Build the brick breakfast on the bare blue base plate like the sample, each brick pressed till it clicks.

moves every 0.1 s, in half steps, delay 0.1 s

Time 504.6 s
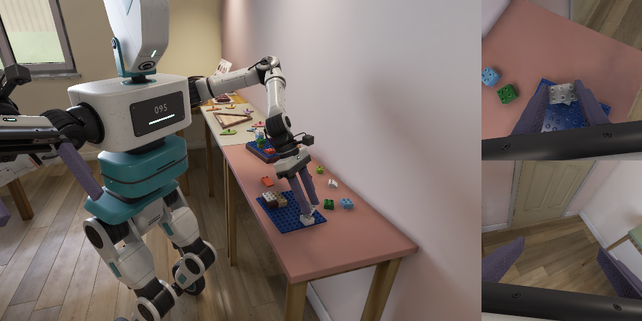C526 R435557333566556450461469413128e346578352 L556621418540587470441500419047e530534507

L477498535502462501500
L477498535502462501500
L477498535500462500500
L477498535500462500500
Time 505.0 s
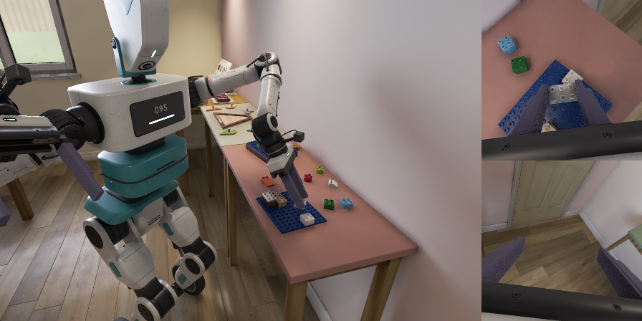C526 R435557333566556450461469413128e346578352 L550620427547587485470500405047e528530504

L477500535502462501500
L478500534502462501500
L478500534500462500500e494490481
L477500535500462500500
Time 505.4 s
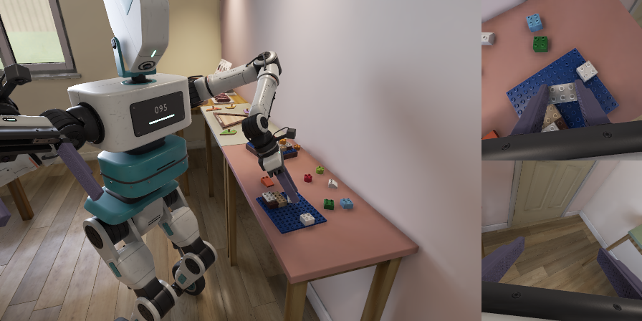C526 R435557333566556450461469413128e346578352 L546620434550587499498500400047e527529501

L478502534500466500500
L482502529500470500500
L483502524502474501500
L486504520502478501500
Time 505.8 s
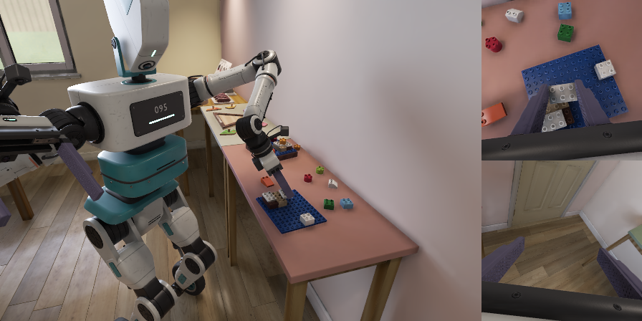C526 R435557333566556450461469413128e346578352 L542620440549587509519500402047e527529499

L488504516500482500500
L492504514500484500500
L493506510500488500500
L497510505500492500500
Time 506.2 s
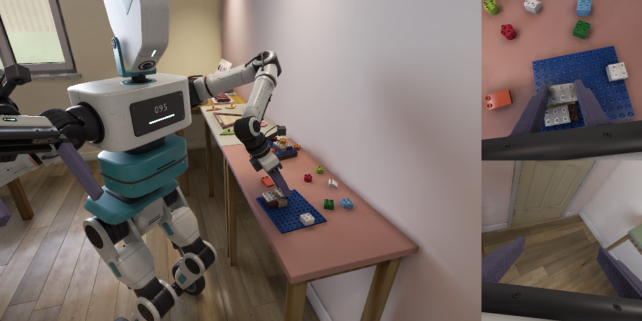C526 R435557333566556450461469413128e346578352 L540621444547587516532500405047e527529497

L498512503500494500500
L500512500
L500510500
hold
